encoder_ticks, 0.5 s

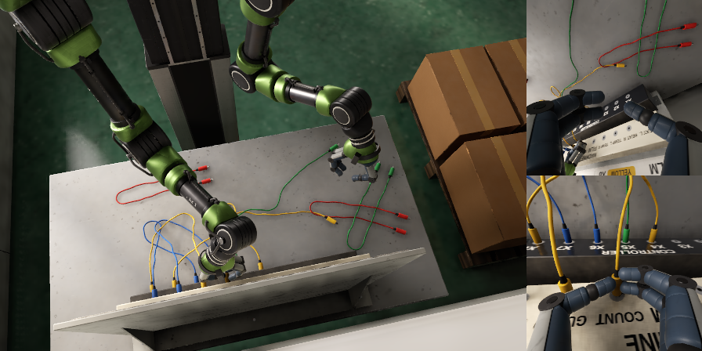R joints -33 19 82 -38 -105 -68, 552 1 1008, 19 9 -98, -12 99 7, 3, tips 0 -7 127, 12 14 129, -12 14 133. L joints 38 -17 137 7 -78 -166, 363 379 1102, 19 -19 -96, 71 71 0, 24, tips 0 21 130, 12 -20 130, -12 -20 131. Torso joints 807. Base. Camera 737 67 2153, -37 7 -93, 19 98 0
1674,2260,2981,1611,851,1270,3,0,-7,127,12,14,129,-12,14,133,2482,1852,3608,2133,1162,156,24,0,21,130,12,-20,130,-12,-20,131,807,0,0,2048

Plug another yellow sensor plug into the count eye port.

1677,2275,2963,1606,855,1268,0,0,8,115,12,4,123,-12,-6,120,2480,1854,3605,2131,1162,157,24,0,21,130,12,-20,131,-12,-21,131,807,0,0,2048
